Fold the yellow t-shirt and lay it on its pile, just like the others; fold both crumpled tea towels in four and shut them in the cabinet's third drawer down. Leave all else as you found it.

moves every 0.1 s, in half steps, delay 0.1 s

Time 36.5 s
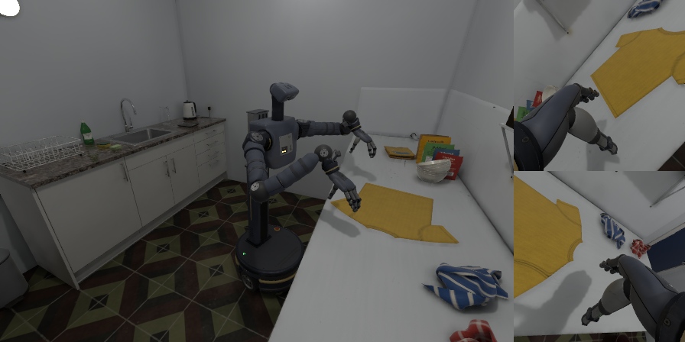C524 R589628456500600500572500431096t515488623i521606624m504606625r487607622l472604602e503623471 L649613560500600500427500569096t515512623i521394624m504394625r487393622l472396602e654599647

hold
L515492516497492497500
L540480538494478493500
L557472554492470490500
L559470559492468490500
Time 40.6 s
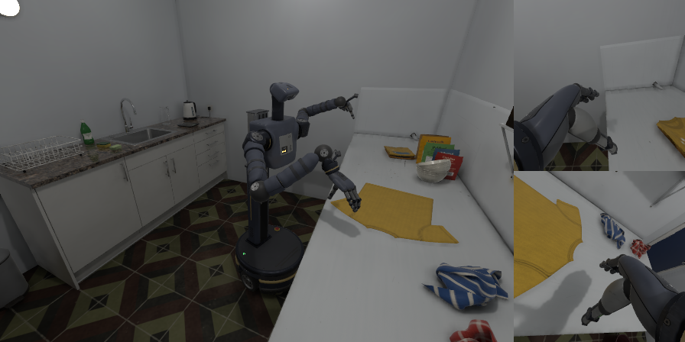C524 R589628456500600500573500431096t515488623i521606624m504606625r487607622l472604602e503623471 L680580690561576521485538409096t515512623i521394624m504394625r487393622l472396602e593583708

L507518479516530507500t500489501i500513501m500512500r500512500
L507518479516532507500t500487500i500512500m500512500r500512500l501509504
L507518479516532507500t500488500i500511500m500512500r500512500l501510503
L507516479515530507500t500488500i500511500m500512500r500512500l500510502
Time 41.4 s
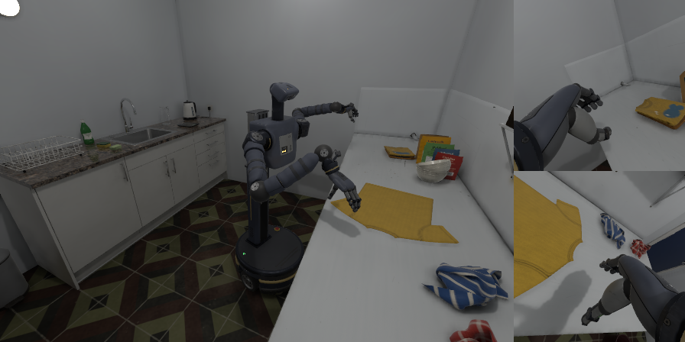C524 R589628456500600500573500431096t515488623i521606624m504606625r487607622l472604602e503623471 L684588680560579512442553439041t515481624i521425626m504426625r488425622l473423609e581583710

L507516479515532507500t500498500m500503500r500503500l500503500
L507518479515532507500t500498500i500503500l500501500
L507518479516530507500t501485497i500508498m500505499
L508516482516530507500t500496499i500503499m500501499
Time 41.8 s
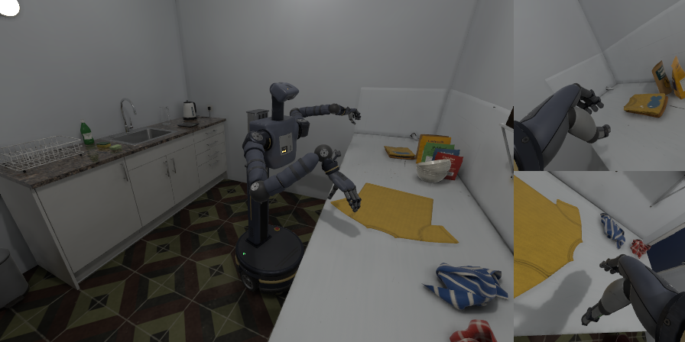C524 R589628456500600500573500431096t515488623i521606624m504606625r487607622l472604602e503623471 L686592676558581508427556460032t515476624i521430625m504429625r488428622l472426609e576583711

L509518480514530508500t500501500i500499500m500499500
L509516480515530507500
L507516479516530507500i500497501m500499501
L506516481515528507500
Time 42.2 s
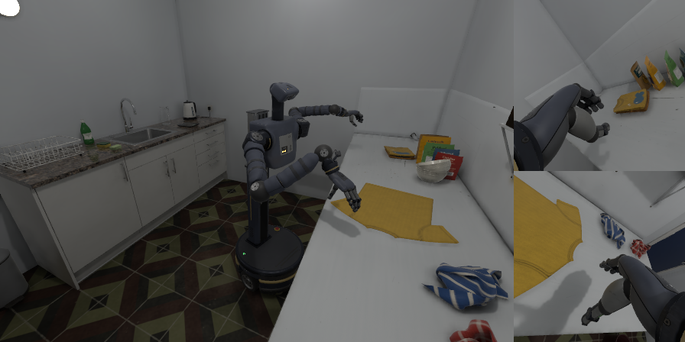C524 R589628456500600500573500431096t515488623i521606624m504606625r487607622l472604602e503623471 L687596671554584505417554485033t515477624i521429625m504428625r488428622l472426609e575581710

L505510489507518503500
hold
hold
L498500499500500500500
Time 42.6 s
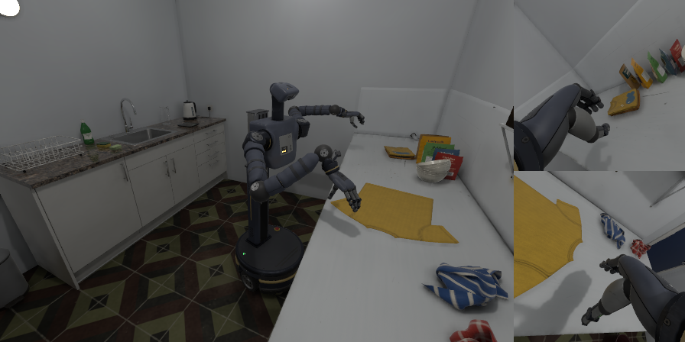C524 R589628456500600500573500431096t515488623i521606624m504606625r487607622l472604602e503623471 L688597670553585504416553493034t515477624i521429626m504429626r488428622l472426609e574579710

R499500502t500504501i500496501m500496500r500496500l500497502 L501500494502502501500
R503500512t500512501i500488501m500488500r500488500l500491505 L503504469505514502500
R509500524500502500500t500511501i500487501m500488500r500488500 L505508441506528505500
R510500531t500513500i500488500m500488500r500488500l501491504 L506512428508534506500
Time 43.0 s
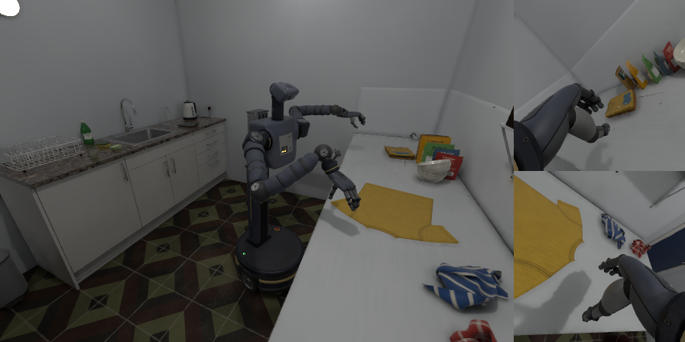C524 R590628459500600500572500431082t515498624i521594626m504596625r488596622l472597606e504623471 L688598663552586501415552504034t515477624i521429626m504429626r488428622l472426609e577578710

R510498531500502500500t500512500i500489500m500488500r500488500l501491503 L505512425509534504500e536490494
R508500530500502500500t500512500i500489500m500488500r500488500l501490502 L503512425509536504500e537494495
R508500530500502500500t500513500i500489500m500488500r500488500l500488501 L502512426508536506500
R508500530500502500500t500511500i500489500m500488500r500488500l500488500 L504514427508534506500
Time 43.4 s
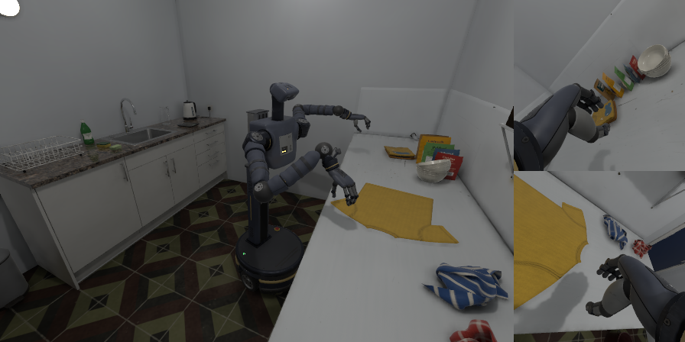C524 R592628465500600500571500430055t515512624i521581626m504582625r488582622l473584609e508624472 L689601647548588494417547530034t515477624i521429626m504429626r488428622l472426609e584575709

R509502528500502500500t500510500i500493500m500489500r500490500l500490500 L502516426509534504500
R511502529500502500500t500502500i500494500m500495500r500495500l500495500 L500516428509536504500
R510502531t500502500m500497500r500497500l500497500 L500516428509536504500
R508502530500502500500t500502500 L500518428510534507500
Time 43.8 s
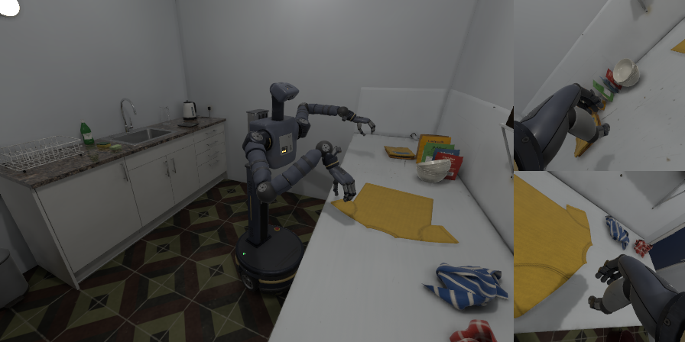C524 R594628472500600500570500429038t515519625i521572626m504573625r488573622l473575609e511625473 L689604631542590489427541554034t515477624i521429626m504429626r488428622l472426609e595573706

R510504531t501514497i500492498m500495499e513492499 L499518429510534507500
R509504528502504501500t500503500i500498500m500499500e510482493 L497520429509536504500
R509504528t500499500i500501500e511486496 L495520428509536504500
R508504530500502500500e510488498 L493522429508534506500
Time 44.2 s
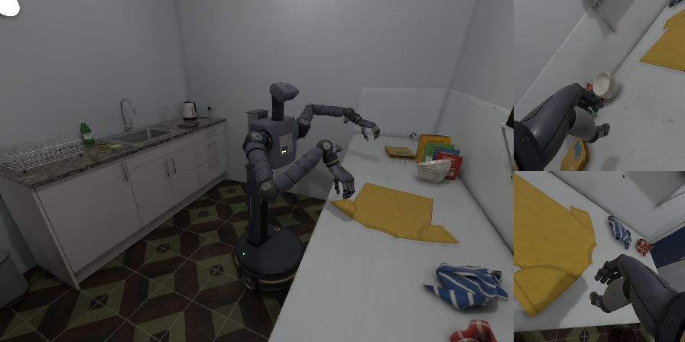C524 R596629478500600500568500427030t515525624i521569625m504570625r488572622l473574609e514623472 L688609615535593486442533574034t515477624i521429626m504429626r488428622l472426609e608576702

R510506531m500501500e509482495 L493522429508534506500
R509508528500502500500e508476493 L490526430509534504500
R509508528e509480495 L490526430509536504500
R509508528500502500500e513488499 L489528432509536504500
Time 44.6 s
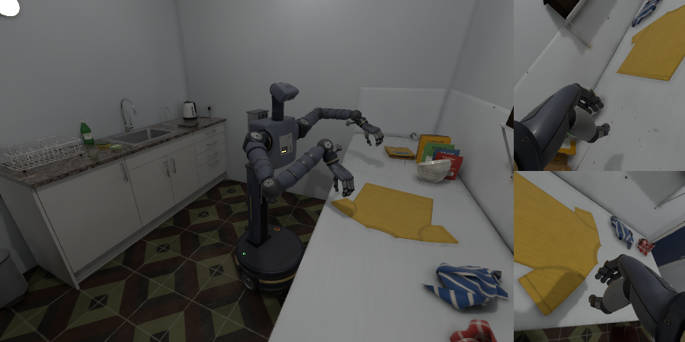C524 R598631484500600500567500426034t515522624i521571625m504571625r488572622l473574609e516619471 L686614600527595484462526589034t515477624i521429626m504429626r488428622l472426609e622583695

R509510528500502500500e513488499 L487528433509534504500
R509512528500502500500e513488499 L484530434510534507500
R508512526500502500500e514492502 L482532433510534507500
R508514526500502500500e515500505 L481534435509534504500
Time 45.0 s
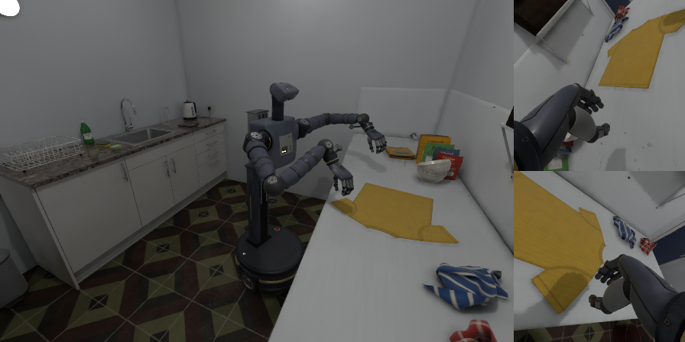C524 R600633491500600500566500425034t515522624i521571625m504571625r488572622l473574609e519617472 L683621585519597485486518597034t515477624i521429626m504429626r488428622l472426609e635592684

R508516526500502500500e514494502 L479534436509534504500
R508518526502502501500e512486499 L478534437509534504500
R509518524 L475536438508534506500
R508520521500502500500 L472538441508534506500
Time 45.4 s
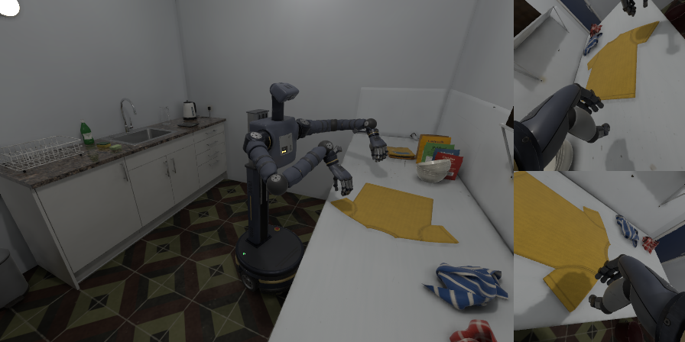C524 R602637496500600500565500424034t515522624i521571625m504571625r488572622l473574609e522615472 L677629571512599488511511599034t515477624i521429626m504429626r488428622l472426609e644600670

R507522519500504500500 L471540443509536504500
R507524519 L469542447509536504500
R506526516 L467544448511534505500
R505528513500502500500 L463546450511534505500
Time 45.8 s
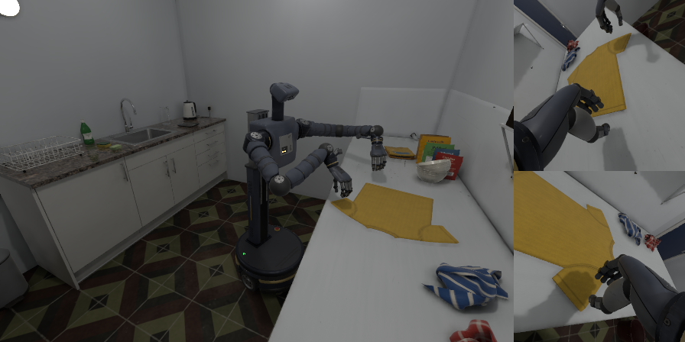C524 R604642500500600500564500423034t515522624i521571625m504571625r488572622l473574609e525618474 L671638560505600493536505593034t515477624i521429626m504429626r488428622l472426609e650607655

R506528511 L462546452508534506500e515522432
R505528509500502500500 L461546454508534506500e512518435
R503528508500502500500 L463542459509532504500
R500518504 L476528476505520502500
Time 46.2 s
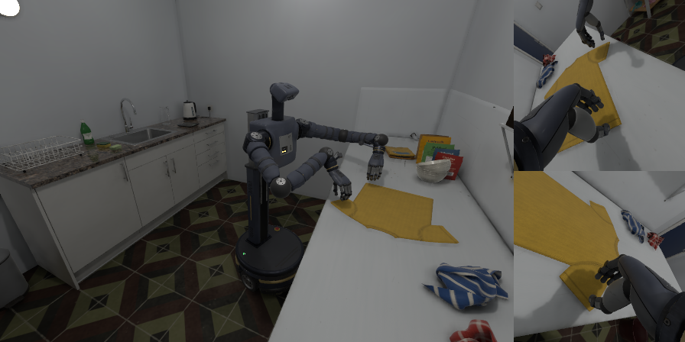C524 R605649502499600500563500422034t515522624i521571625m504571625r488572622l473574609e526622476 L662648550500600499559500581034t515477624i521429626m504429626r488428622l472426609e653612641

hold
hold
L499498502
R500500500
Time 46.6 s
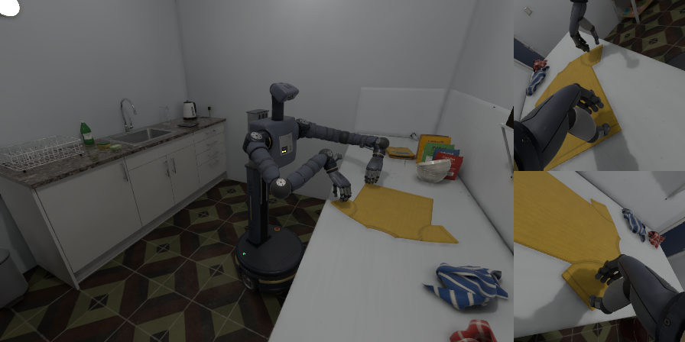C524 R605649502500600500562500422034t515522624i521571625m504571625r488572622l473574609e526622476 L661649549500600500561500579034t515477624i521429626m504429626r488428622l472426609e653612639

hold
R501500498
L500500500
R500500500
hold
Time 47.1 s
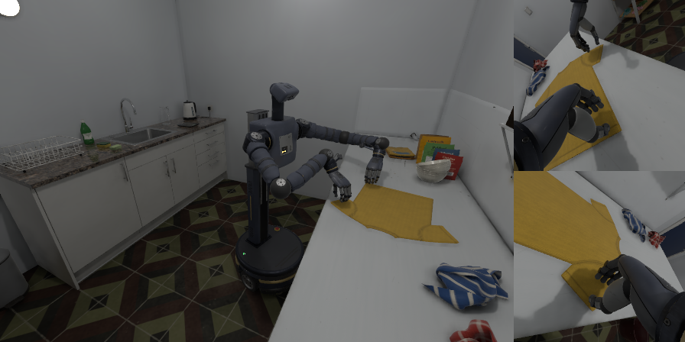C524 R605649502500600500562500422034t515522624i521571625m504571625r488572622l473574609e526622476 L661649549500600500561500579034t515477624i521429626m504429626r488428622l472426609e653612639

hold
R498510499 L497510501
R497520497 L498520504
R495524496 L498524504
R495524496 L498522504
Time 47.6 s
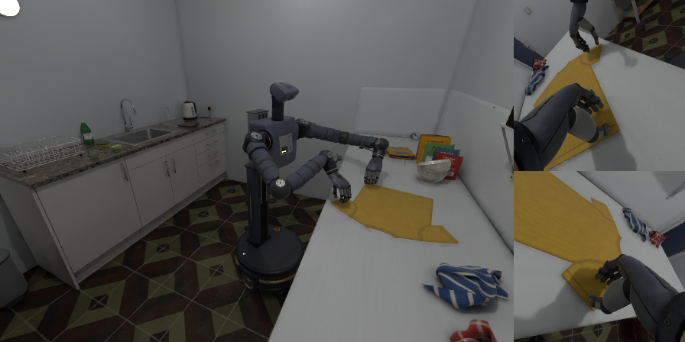C524 R605652501500600500562500422034t515522624i521571625m504571625r488572622l473574609e524624476 L661652549500600500561500579034t515477624i521429626m504429626r488428622l472426609e652614640

R499518497 L499518502
R500512500 L500512500
R499510502 L500508500
R500508500 L500508500
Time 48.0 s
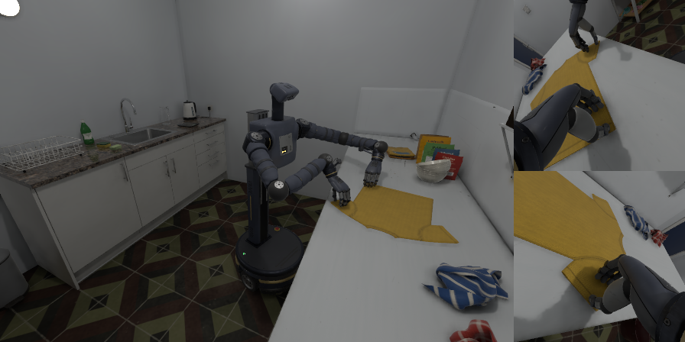C524 R604656501500600500562500422034t515522624i521571625m504571625r488572622l473574609e523625476 L661656550500600500561500579034t515477624i521429626m504429626r488428622l472426609e652615640

L500506500
R500506500
hold
Lt500501501
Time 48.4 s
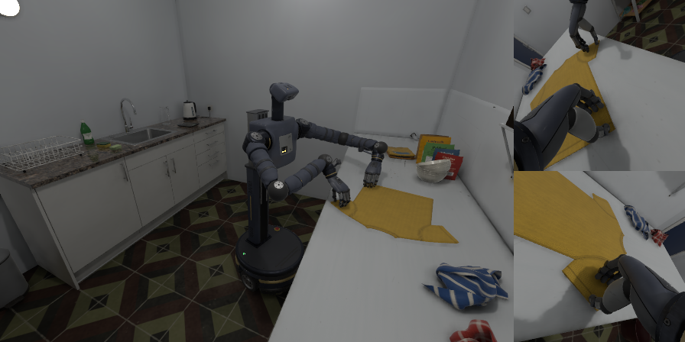C524 R604656501500600500562500422034t515522624i521571625m504571625r488572622l473574609e523625476 L661656550500600500561500580034t515477625i521429626m504429625r488428622l472426609e652615640

hold
Rt500504500i500496500m500495500r500495500l500495500 Lt500496500i500506500m500505500r500505500l500505500
R501504498500500500500 Lt500494500
R503506497i500495500r500495500l500495500 L499506497i500506500m500505500r500505500l500505500
Rt500504500i500495500m500495500r500495500l500495500 L497506497t500495500i500506500m500505500r500505500l500505500
R503506497498500499500i500496500r500495500l500495500 L497506497t500495500i500506500m500505500r500505500l500505500
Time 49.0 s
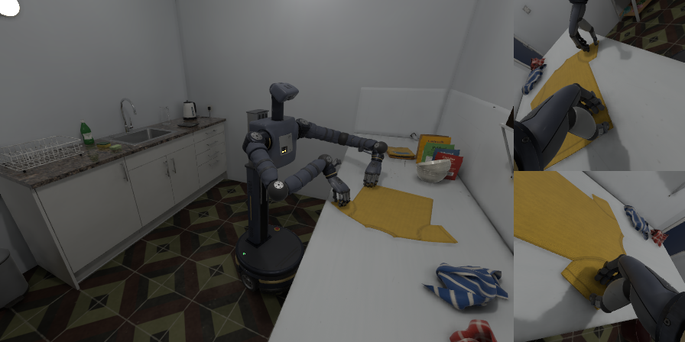C524 R605656501500600500562500422025t515526624i521566625m504566625r488566622l473568609e523625476 L660656549500600500561500580023t515473625i521435626m504435625r488434622l472432609e652615640

R503506497t500503500i500495500m500495500r500495500l500495500 L497506497t500495500i500506500m500505500r500505500l500505500
R503506497t500504500i500495500m500495500r500494500l500495500 L497506497t500495500i500507500m500505500r500505500l500505500
R504506495i500495500m500495500r500495500l500495500 L497506497t500495500i500507500m500505500r500505500l500505500
R504506495t501504500i500495500m500495500r500494500l500495500e499494497 L499506497t500494500i500507499m500505500r500505500l500505500
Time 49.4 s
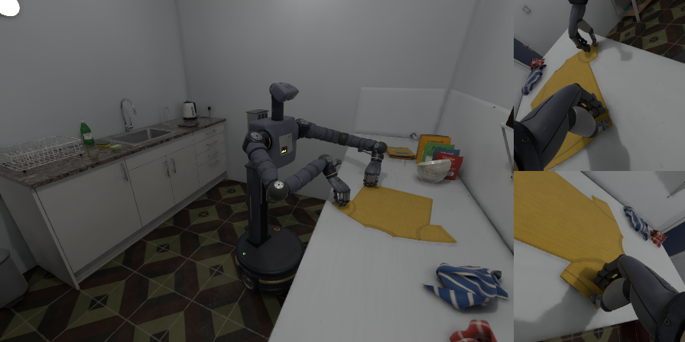C524 R605656500501600499562499422016t514529624i521560625m504560625r488559622l472561609e523625476 L660656549500600500561500579011t515467625i521443626m504441625r488441622l472438609e652615640

R504508495498500499500t501504500i500495500m500495500r500494500l500495500 L499508497t500494500i500508499m500505500r500505500l500505500
R503508497t501504500i500495500m500495500r500494500l500495500 L499508497t500494500i500507499m500505500r500505500l500505500
R503508497t500504500i500495500m500495500r500494500l500495500 L497508497t500493500i500506499m500506500r500505500l500505500
Rt500505500i500495500m500495500r500494500l500495500 Lt501497499i500505498m500506499r500506500l500506500
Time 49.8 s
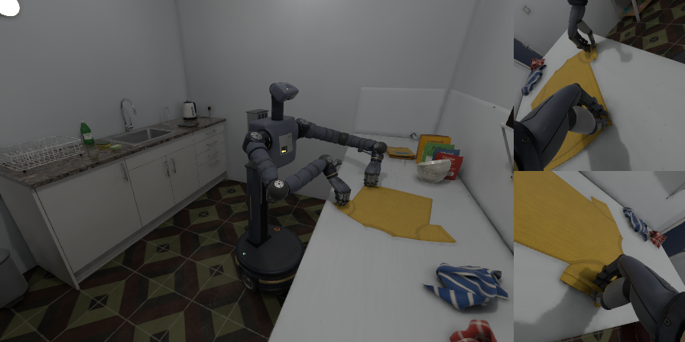C524 R606656500502600498562498422006t515533624i521554626m504554625r487552622l472555609e523624476 L659656548500600499561500580002t514464626i521449626m504446626r488447622l472445609e652615639

R503508497500500500500t500505500i500495500m500495500l500495500 Lm500506499r500506500l501506500
Rt500505500i500494499m500495500r500497499l500495500 L501508498t501493498i500503499m500501499
Rt500506500m500495500 L501508498t503476492i499510496m500504497
Rt501510497i499494498m500497498 Lt505462483i497518492m501508495l500501500
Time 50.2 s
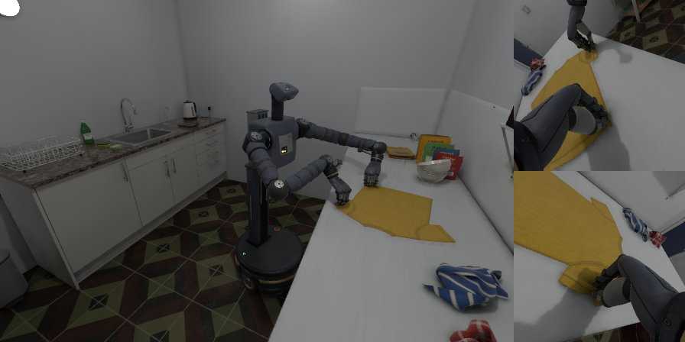C524 R606656500502600498562497422000t514535625i521550625m504550626r487547621l472549609e523624476 L659656548500600500561500579000t514463625i522450626m504449625r488452622l473450609e652615639

Rt503526490i498486494m501492496 Lt507455475i496523488m501511494
Rt505539480i497479489m501488493 Lt507458476
Rt506542477i498476487m501488493 Lt507458476
Ri500476488
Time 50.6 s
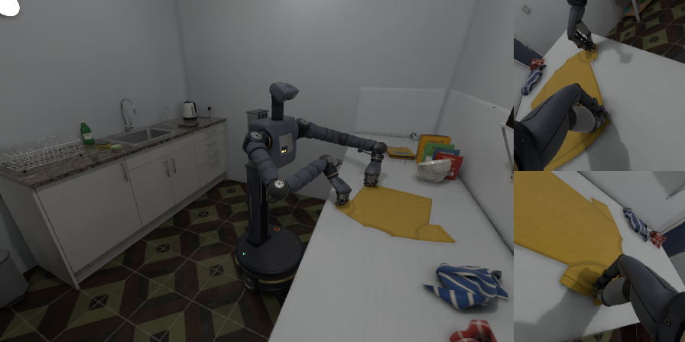C524 R606656500502600498562497422000t515537625i521549625m506549626r487547621l472549609e523624476 L659656548500600500561500579000t513460625i522450626m504449625r488452622l472451609e652615639

Ri497477488
hold
R501502498 L503504499m501512494
R505486494501496503500m500487493 L503496497503500503500
R511468490503494503500 L507486494
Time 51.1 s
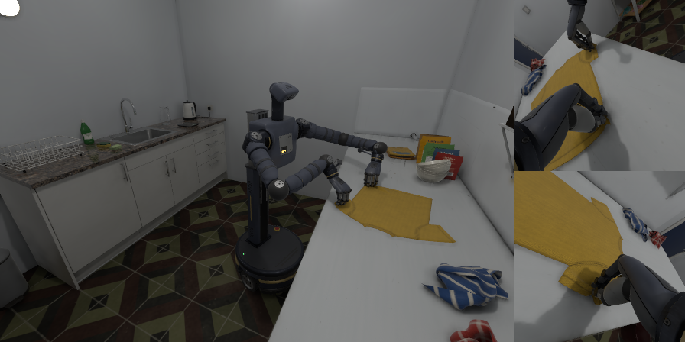C524 R607655499501600499563498423000t514538624i522548625m505549626r487547621l472549609e524624476 L659656548499600500561500579000t513459625i522450626m504448625r488452622l472451609e652615638

R517456486505492502500 L508478493503500503500
R519454487505492502500 L508476493503500503500
R521458483503492503500 L510478492503500503500
R524462480503492503500 L513480491503500503500
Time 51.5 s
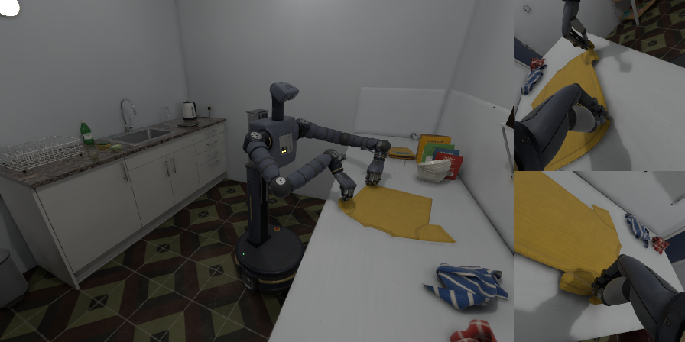C524 R610646496498600502568502426000t514538624i522548625m503548625r487547621l472549609e526619475 L661651546497600502561500579000t513459624i522450626m504448625r488453622l472451609e653613634

R530464478505492504500 L514482489503500503500
R530466476505492504500 L515482487503500503500
R533468475504492502500 L517484488503500503500
R533474475504492502500 L517486486503500503500
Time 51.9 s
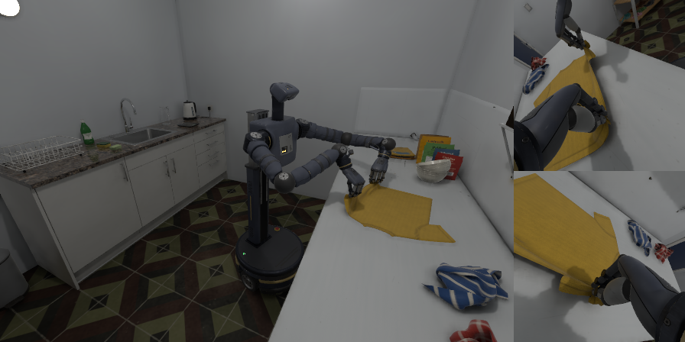C524 R617638491495600505572507431000t514538624i522548625m503548625r487547621l472549609e531613475 L665647543494600505561500579000t513459624i522450626m504448625r488453622l472451609e654612629

R536480474503492503500e521474503 L518488484503500503500
R537484471503492503500 L518492484503500503500
R538488469505492502500 L518494484503500503500
R534492474504494502500 L517496488
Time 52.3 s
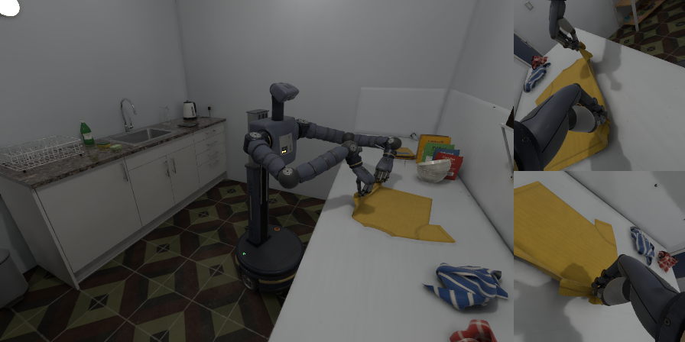C524 R625635485492599508576511436000t514538624i522548625m503548625r487547621l472549609e536609476 L668645540491599507561500579000t513459624i522450626m504448625r488453622l472451609e654610622

R519496487 L510496493502500501500
hold
hold
R498500499500500500500
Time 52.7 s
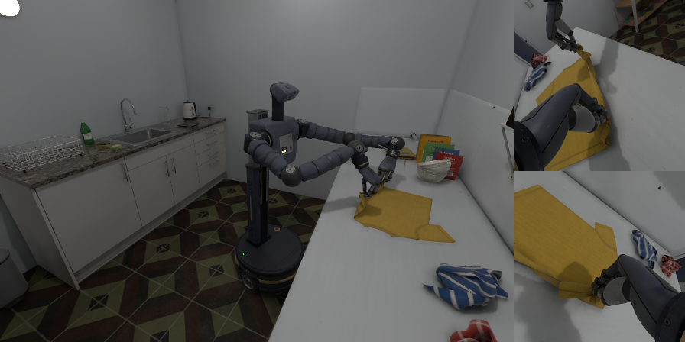C524 R628634484492599508577511437000t514538624i522548625m503548625r487547621l472549609e537608477 L670645539490599507561500579000t513459624i522450626m504448625r488453622l472451609e654609620

hold
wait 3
R499498502 L499500502
R499498502 L499500502
hold
